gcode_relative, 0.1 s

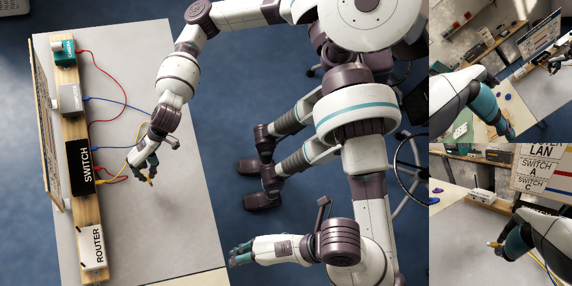R 634 165 73, -15 39 -91, 97 23 -7, 0, tips 22 43 153, 24 70 155, 9 56 79. L 372 534 527, 0 0 -100, -100 0 0, 119, tips 21 14 152, 30 -130 154, 6 -130 154. Base. Camera 662 674 1711, -16 -35 -92, -98 13 12

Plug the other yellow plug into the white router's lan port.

T1 G91 G1 X4.2 Y7.5 Z2.8 A2.0 B3.9 C-3.4 S0.0
